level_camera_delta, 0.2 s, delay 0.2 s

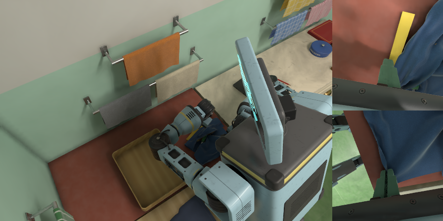R 334 1194 570, 0 100 -1, -53 1 85, 3. L 141 1179 682, -13 99 10, 76 16 -63, 0. Base. Camera 1220, -3 83 55, 100 3 0

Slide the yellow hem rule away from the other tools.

R500500500500500500503 L500512502500500500500 B500500500
